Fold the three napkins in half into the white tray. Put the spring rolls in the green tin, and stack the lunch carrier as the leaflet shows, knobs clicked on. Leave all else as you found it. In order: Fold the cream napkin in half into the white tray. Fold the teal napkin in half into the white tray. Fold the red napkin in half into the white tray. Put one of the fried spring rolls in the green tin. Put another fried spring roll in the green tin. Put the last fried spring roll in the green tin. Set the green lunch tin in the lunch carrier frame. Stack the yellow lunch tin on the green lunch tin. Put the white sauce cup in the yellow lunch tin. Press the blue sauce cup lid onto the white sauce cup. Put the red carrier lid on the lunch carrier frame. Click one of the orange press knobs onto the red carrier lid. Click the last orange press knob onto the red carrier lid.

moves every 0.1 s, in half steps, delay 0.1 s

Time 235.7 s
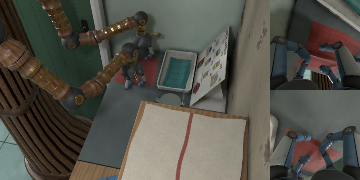C548 R479832557504599510411499546047t500468677i534500632m499535679r466500632e413757467 L492825605497600497584501446047t500532677i534500632m500465679r466500632e392770586

R496500488 L499504494496498503500
Rm503501501
Rm499500500
Rm497499500
hold
L500498498
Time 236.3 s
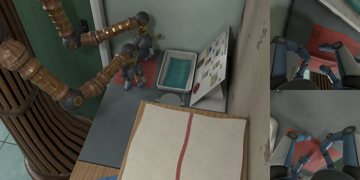C548 R479832555504599510411499546048t500468677i534500632m502535679r466500632e411758466 L492826605496600495585501447047t500532677i534500632m500465679r466500632e394770585

Rm497499500 L510500497
Rm496499500 L520500497
L526504497
L526508495500500500500
L522512495
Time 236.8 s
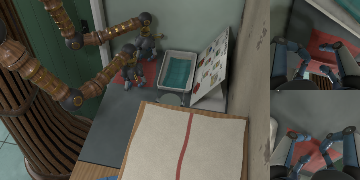C548 R479832555503599510411499546047t500468677i534500632m500535679r466500632e412758466 L497827604495600495585501447047t500532677i534500632m500465679r466500632e398769584

L514516498
Rm498500501 L508518499
L502520498
Rm499501501 L501512496
L505502495
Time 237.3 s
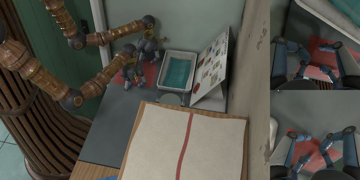C548 R479832555504599510411499546047t500468677i534500632m500534679r466500632e412758466 L500832604495600495585502447046t500532677i534500632m500466679r466500632e402768582

Rm499502500 L507500495
Rm500503500 L507502493
L509502493m501504499
L509502493m502508498
Rm500501501 L509502493m502511497
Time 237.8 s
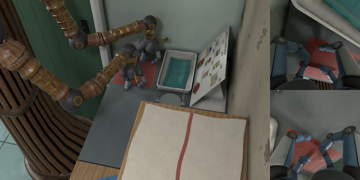C548 R479832555504599510411499546047t500468677i534500632m500535678r466500632e412758467 L502832603494600495585502448050t500532677i534500632m499462680r466500632e404767582

L507500493m502512496
Rm500500501 L507500493t500499498
Rm499500501 L505498493t500499497m499498501
L505498493t500501497m499493502
Rm499500501 L505498495t500499498m499492503
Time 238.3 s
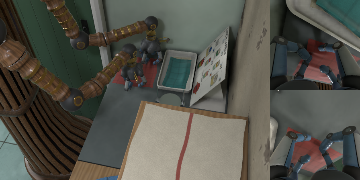C548 R479832555504599510411499546047t500468677i534500632m500535679r466500632e412758466 L505833602495600495585501447038t500530674i534500632m501472677r466500632e406767581

L503498496t500497497m499494502
Lt500496497m499492503
Rm499501500 Lt500497499m499490503
Rm498502500 Lt500499500m498488504
R498500498 L496498501t500501501m498487504
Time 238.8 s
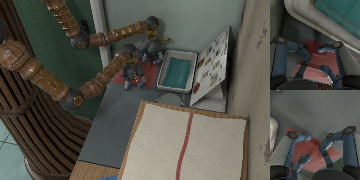C548 R479832555503599510411499546047t500468677i534500632m500534679r466500632e412758466 L506832601495600495585501447041t500526671i534500632m500466678r466500632e407766580

R498494500500504500500 L494488501t500502502
R498488500502506500500m499501500 L490478501500502500500m499491503
R498486502502506500500m501500500 L484476504t500502503m501502500
R499488504 L477480507500502500500t500501501m501508498
R501492508m501499500 L467486510t500498498m501509497
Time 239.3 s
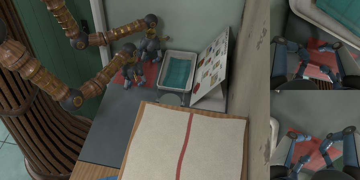C548 R479830556504599510413498549048t500468677i534500632m499536679r466500632e411758466 L503828602495600495584501446053t500529674i534500632m499457682r466500632e406767581

R501494510 L461492513m501507498
R501498510 L459498513
R501500508500500500500 L463502513
R501502504 L471508508t500501501m500501499
R498504502 L478512505
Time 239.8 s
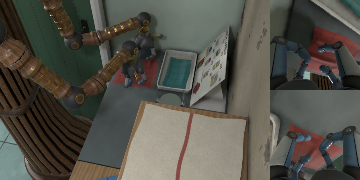C548 R480830558504599510413498550047t500468677i534500632m500535679r466500632e414756468 L494828606495600495584501446042t500526672i534500632m500465679r466500632e397770585

R498504500 L486508502t500502502
hold
L498498498t500499498
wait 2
R498500500 L498500498
R498502500 L498504498502500502500t500500501
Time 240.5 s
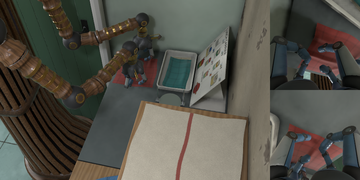C548 R480831559504599510413498550047t500468677i534500632m500535679r466500632e414756469 L492829606495600495584501446041t500527671i534500632m500466679r466500632e394770586

R498502498 L498508498503500504500t500501502
R498502498500500502500 L499508496503500504500t500502502
R498504498 L499508496503500504500t500501501
R500504498 L500508498503500504500t500499498
R497504496 L498506498t500498498
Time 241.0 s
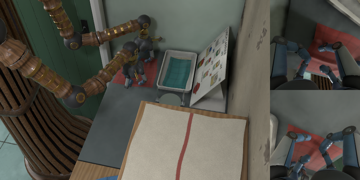C548 R480832559502599510413497549047t500468677i534500632m500535679r466500632e414756469 L492832606492600497584505446043t500528673i534500632m500466679r466500632e396770585

R497502496 L498504498502500502500
Lm500499501
Rt500502498m501500500 L498502498t500501501
Rt500504496m502500500 Lt500502502m500497502
Rt500503497 Lt500502502m500496503
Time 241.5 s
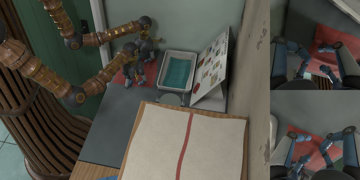C548 R480832559503599510413497549045t500470676i534500632m499535679r466500632e414756469 L492833606490599498584507446041t500527672i534500632m500466678r466500632e397769584

Rt500511499m502498500 Lm500495503
Rt500512498m502493501 Lt500498498
Rm503493501 Lm500494503
Rt500503499m504493501 Lm500493503
Rt500499501m504493500
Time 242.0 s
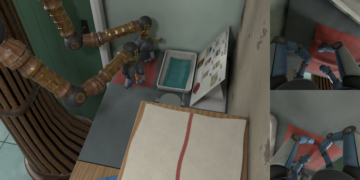C548 R480832559502599511413497549029t500483672i534500632m499532680r466500632e414756469 L492833606490599498584507446040t500526672i534500632m500466679r466500632e397769584

Rt500498502m505492500 Lt500501501m500492502
Rt500498502m505491498 Lt500502502m500491502
R501506496500500498500t500497503m504488496 Lt500502502
Rt500497503m504484493 Lm500491502
Rm503485493 Lt500498498m500491502
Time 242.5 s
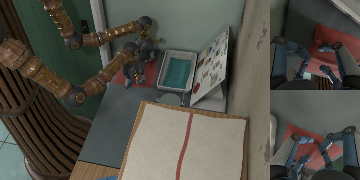C548 R480832559502599511413496550027t500480675i534500632m502526680r466500632e414756469 L492833606490599498584507446044t500528674i534500632m500465678r466500632e397769584

Rt500498501m501489494 Lm500491503
Rt500499500m497502500 Lm500493503
Rt500500499m497508503 Lm500496503
Rt500502497m498509504 Lt500491501m500501502
Rt500503497m499506503 Lt500492502m500507501
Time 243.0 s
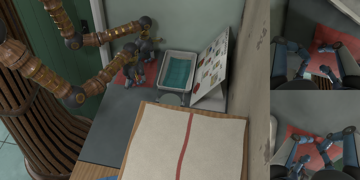C548 R480833559502599511413497550021t500479675i534500632m501520677r466500632e414756469 L492833606490599498584507446041t500526671i534500632m500465679r466500632e397769584

Rt500499501m499504502 Lt500495502m500507501
Rt500499502m499506503 Lt500500502m500507501
Rt500501499m499508503 Lt500499499m500507500
Rm498510504 Lm500507500
Rm498511504 Lt500499499m500508500
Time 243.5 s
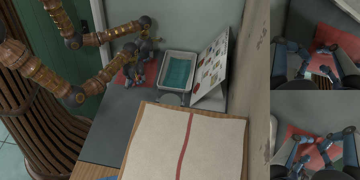C548 R480832559503599511413497549023t500481674i534500632m500524678r466500632e414756469 L491832607489599499584508446029t500518673i534500632m500469681r466500632e397769584

Rm499511504 Lm500509499
Rt500499501 Lt500501501m500511497
Rt500498502 Lt500502502m500515493
Rt500497503m501507503 Lt500503503m500515493
Rt500499502m502505503 Lt500502502m500515493
Rt500502498m502503503 Lt500499499m500507496
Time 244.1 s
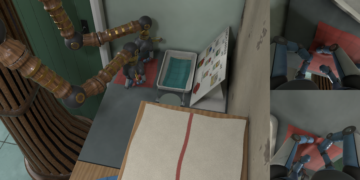C548 R480832559502599511413497549028t500480675i534500632m499527679r466500632e414756469 L492833606489599499584508446020t500519675i534500632m500480677r466500632e398769584

Rm503501502 Lt500500499m500496501
Rm503499501 Lm500491504
Rm502498499 Lt500501500m500491504
Rt500499501m502498498 Lt500501501m500490504
Rt500498502m502498498 Lt500502502m500485506
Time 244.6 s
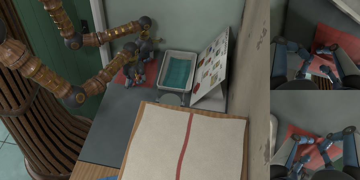C548 R480832559502599511413496549024t500482673i534500632m500525680r466500632e414756469 L492833606490600498584507446017t500518673i534500632m500482676r466500632e397769584

Rt500497503m502498497 Lt500502503m500484506
Rt500499501m501499498 Lt500502502m500484506
Rt500502498m499500500 Lt500499499
Rm499502502 Lt500499498
Rm499502502 Lm501491504
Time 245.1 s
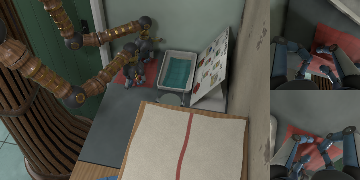C548 R480833559502599511413497550023t500480675i534500632m501523677r466500632e414756469 L492833606490600498584507446025t500519675i534500632m500475678r466500632e397769584

Lm501493504
Rt500499501m498503502 Lt500501501m501496503
Rt500506502m498493500 Lt500502502m500497503
Rt500505503m497493500 Lt500503503m500498503
Rt500503503m496493500 Lt500503503
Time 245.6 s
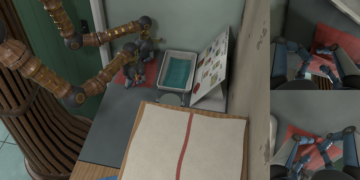C548 R480832559502599511413497549017t500484675i534500632m501521678r466500632e414756469 L492833606490600498584507446023t500519675i534500632m500476678r466500632e397769584

Rt500499502m496493499 Lm500495503
Rm497493499 Lm500493503
Rt500500499m499494500 Lm500492503
Rt500503497m502500501 Lm500490502
Rt500503496m505505502
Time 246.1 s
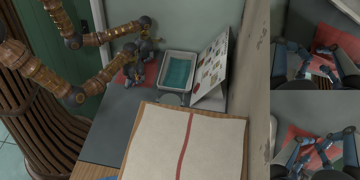C548 R480832559502599511413497549007t500486677i534500632m497512678r466500632e414756469 L492832606490600498584507446023t500520676i534500632m500476679r466500632e397769584

Rt500501499m507507501 Lm500490502
Rt500498502m509507500 Lt500503501
Rt500497503m509507500 Lt500503499m500494503
Rt500498502m506508501 Lt500503500m500497503
Rm501508503 Lt500502501m500502502
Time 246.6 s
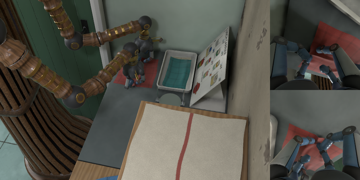C548 R480832559503599511413497550012t500486676i534500632m505518677r466500632e414756469 L492833606490600498584507446027t500520675i534500632m500473678r466500632e397769584

Rm496502503 Lt500499501m500504501
Rm493497501 Lt500489498m500505501
Rm489493499 Lt500489497m500507500
Rm489493499 Lt500493498m501507500
Rm490494499 Lt500499501m501507500
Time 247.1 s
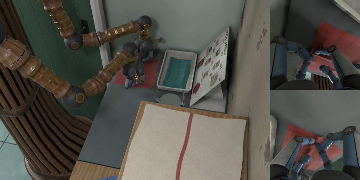C548 R480832559502599511413497549010t500485677i534500632m497515678r466500632e414756469 L491832607490599498584508446014t500512673i534500632m500478680r466500632e397769584

Rt500502498m500501501 Lt500501502m501507500
Rt500504496m506504501 Lt500502503m501508499
Rt500503497m508505501 Lt500503502m501511496
Rt500499501m511508502 Lt500502502m501514493
Rt500497503m511509502 Lm501513493
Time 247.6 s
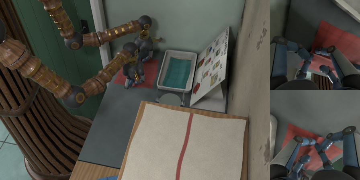C548 R480832559503599511413497549006t500489673i534500632m498514678r466500632e414756469 L491832607489599499584509447015t500514677i534500632m500480681r466500632e397769584

Rt500497503m511510502
Rt500498502m507510503 Lt500501500m500501498
Rm502508504 Lt500503499m499494502
Rm496501502 Lt500505499m499493503
Rm491496501 Lt500503500
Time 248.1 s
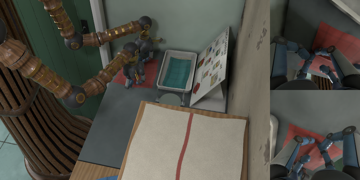C548 R480832559503599511413497550015t500485677i534500632m505520678r466500632e414756469 L492833606490600498584507446003t500512674i534500632m500489675r466500632e397769584

Rm489493499 Lt500501502
Rm489493499 Lt500500503m500490505
Rm491495499 Lt500501503m499486507
Rt500503498m500501500 Lm500484507
Rt500504496m506504501 Lm500484507
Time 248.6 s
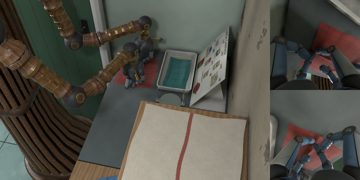C548 R480832559503599511413497550007t500486677i534500632m492512678r466500632e414756469 L492833606491600498584507446007t500513676i534500632m500485678r466500632e397769584

Rm507505501
Rt500499500m509507502 Lm500484506
Rt500497503m511510502
Rt500497503m511511503 Lm501485506
Rt500498502m509511504 Lm501487506
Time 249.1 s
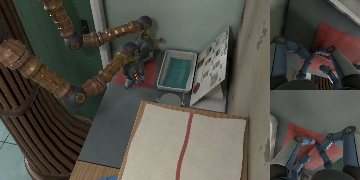C548 R480832559503599511413497550012t500487676i534500632m503518678r466500632e414756469 L492832606491600498584507446011t500513676i534500632m500483678r466500632e397769584

Rm502506504 Lm501489505
Rm497501502 Lm501490505
Rm492497501 Lt500492499m501494504
Rm489495500 Lt500486496m501510497
Rm489495500 Lt500487495
Rm490497499 Lt500493497
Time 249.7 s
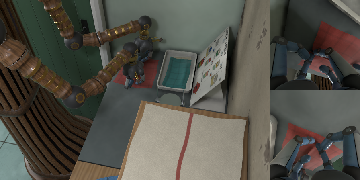C548 R480832559502599511413497549010t500485677i534500632m498515679r466500632e414756469 L492833606490600498584507446000t500505675i534500632m500486678r466500632e397769584

Rm495501500
Rm501505501
Rt500502498m509507501
Rt500504496m511507501
Rt500502498m511508501
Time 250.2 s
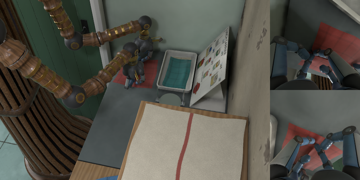C548 R480832559503599511413497550010t500487676i534500632m497516678r466500632e414756469 L492832606490599498584507446000t500504675i534500632m500486678r466500632e397769584

Rt500499501m511507502
Rt500497503m508506503
Rt500497503m503501502
Rm498496500
Rt500499501m494493499
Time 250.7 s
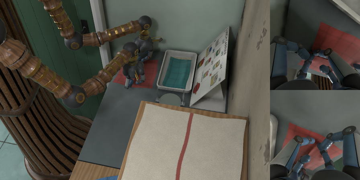C548 R480832559503599511413497550014t500486677i534500632m505519679r466500632e414756469 L492832606490599498584507446000t500504675i534500632m500486678r466500632e397769584

R498500498498498500500m490493499 L498500498
R498496498496496501500m489494499 L500494498
R494490501496496501500t500500499m493499500 L500486498
R492486501496496501500m502503501 L498480498t500494496
R492486501494494501500m506505501 L496478499
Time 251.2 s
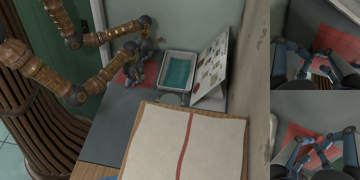C548 R479831559502600508412497547008t500485677i534500632m493512678r466500632e415756470 L492831606490599498584507446000t500504676i534500632m500486679r466500632e397769584

R492488501494494503500m506504501 L496478499
R492490501496496503500t500500501 L498482498
R494492501496496503500 L500486500
R496494501 L500490500
hold
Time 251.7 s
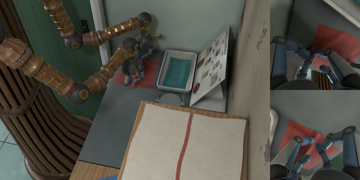C548 R478829560499600504410498543012t500485677i534500632m499517679r466500632e418754471 L492826606491600498584507446000t500504675i534500632m500486679r466500632e397769584

hold
hold
Rt500489501m501507500
Rt500487502
Rt500487501m500507500
Rt500489500m500507500
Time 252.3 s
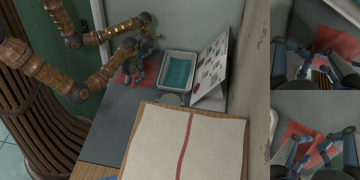C548 R478829560499600504410498543028t500475679i534500632m500522679r466500632e418753471 L492826606490600498584507446000t500504675i534500632m500486679r466500632e398769584

Rt500494499m500507500
Rt500498498m500507500
Rm500508500
hold
hold
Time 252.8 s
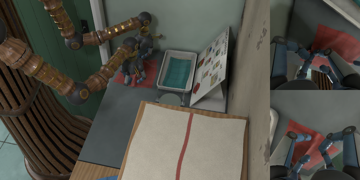C548 R478829560499600504410498543045t500468677i534500632m500532679r466500632e418753471 L492826606490600498584507446000t500504675i534500632m500486679r466500632e398769584

hold
Rt500500501
R500500498
hold
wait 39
R498502498
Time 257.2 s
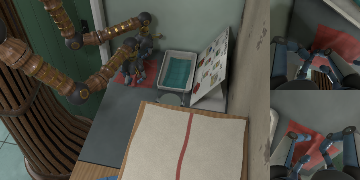C548 R478829560499600504410498543047t500468678i534500632m500535679r466500632e418753472 L492826606490600498584507446000t500504675i534500632m500486679r466500632e398769584

R498506498
R498510498
R498512500
R498512500
R498508498
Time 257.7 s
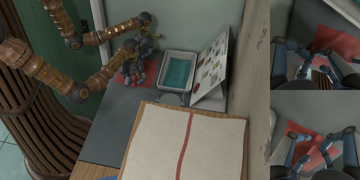C548 R478832560499600504410498543047t500468678i534500632m500535679r466500632e418753472 L492826606490600498584507446000t500504675i534500632m500486679r466500632e398769584

hold
R498500498t500501499
Rt500502496
hold
Rt500502497
Rt500513497m500496501
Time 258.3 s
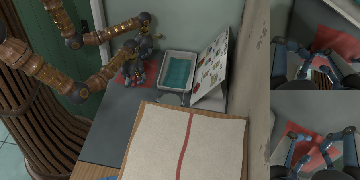C548 R478832560499600504410498543044t500470674i534500632m500534678r466500632e418754472 L492826606490600498584507446000t500504675i534500632m500486679r466500632e398769584

Rm500493501
hold
R500500498500500498500t500502501
Rt500499502
Rt500498503
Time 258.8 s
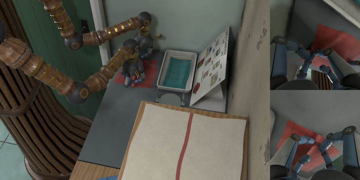C548 R478832560499600504410497543028t500482672i534500632m500530680r466500632e418754472 L492826606490600498584507446000t500504675i534500632m500486679r466500632e398769584

Rt500497503
Rt500498502
Rt500501498
Rt500502498
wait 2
R501502496t500499501
R505502495t500498502
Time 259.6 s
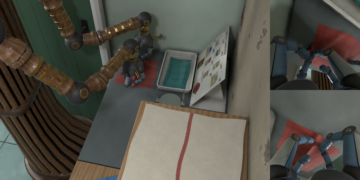C548 R478832560499600504410497543029t500482673i534500632m500530680r466500632e418754472 L492826606490600498584507446000t500504675i534500632m500486679r466500632e398769584

R507502495t500498502
R505502495t500497503
R505502495
R507502495
R507502495
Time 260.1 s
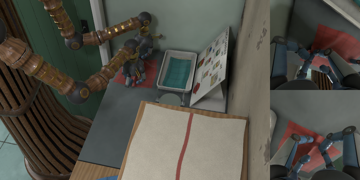C548 R479832560499600504410497543033t500478677i534500632m501531680r466500632e419753472 L492826606490600498584507446000t500504675i534500632m500486679r466500632e398769584

R505502495
R505502495
R507502495
R507502495
R505502495
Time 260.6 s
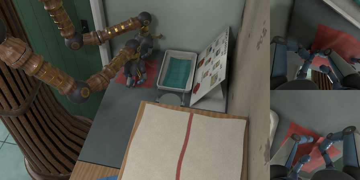C548 R481832559499600504410497543033t500478677i534500632m501531680r466500632e420752472 L492826606490600498584507446000t500504675i534500632m500486679r466500632e398769584

R505502495
R506502497
R506502497
R505502495m499497499
hold
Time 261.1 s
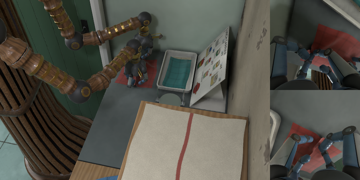C548 R482832559499600504410497543033t500478677i534500632m501531680r466500632e421752473 L492826606490600498584507446000t500504675i534500632m500486679r466500632e398769584

hold
hold
Rt500507502m499498499
Rt500510501m499493500
Rt500512499
Rt500517494
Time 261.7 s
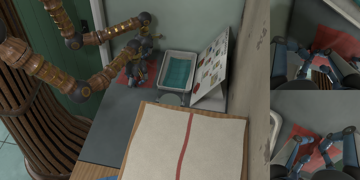C548 R483832558500600504410498543026t500483679i534500632m500528680r466500632e421752473 L492826606490600498584507446000t500504675i534500632m500486679r466500632e398769584

Rt500514493
Rt500510495
hold
Rt500502499
hold
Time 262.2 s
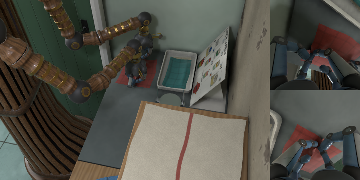C548 R483832559499600504410498543003t500502672i534500632m500524680r466500632e421752473 L492826606490600498584507446000t500504675i534500632m500486679r466500632e398769584

hold
R500500498
R500496498
R498492498502502498500 L498496498502502498500
R496486499502504498500 L497494496
R494482501502504498500 L497492496500502498500
R496480501502502498500 L498492498499502496500
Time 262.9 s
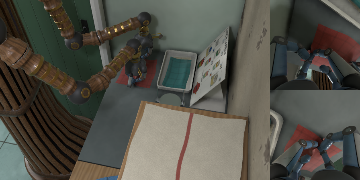C548 R483830559500600505411498545002t500502672i534500632m500523680r466500632e420752472 L492826606491600498583506445000t500504675i534500632m500486679r466500632e397769584

R496480501502502498500 L498494500501502496500
R496482501500504498500 L498494498501502496500
R496484501500504498500 L498494498
R498484500502502498500 L500494498500502498500
R498488498 L500494498500502498500
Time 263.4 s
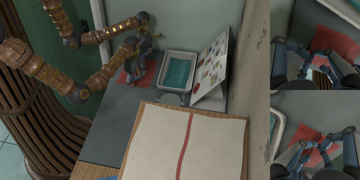C548 R482825559503600506412500547002t500502672i534500632m500523680r466500632e419753471 L492824606494600499583504444000t500504675i534500632m500486679r466500632e395770585

R498492498
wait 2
R498498498 L498498498
hold
Rt500493504m500503499
Rt500488504m500504499
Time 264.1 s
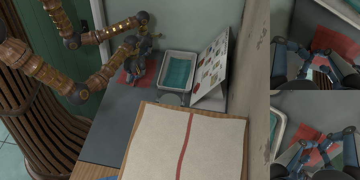C548 R482824559503600506412500548002t500502672i534500632m500523680r466500632e419753471 L492824606495600499582504443000t500504675i534500632m500486679r466500632e395770585

Rt500488504
Rt500488503
Rt500488502
Rt500487502
Rt500490501
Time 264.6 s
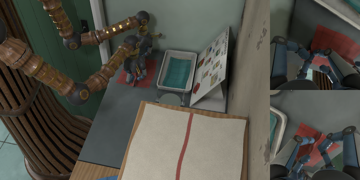C548 R482824559503600506412500548026t500482677i534500632m500527679r466500632e419753471 L492824606495600499582504443000t500504675i534500632m500486679r466500632e395770585

Rt500496499
hold
hold
R496502499
R496508499
R496516499500498500500
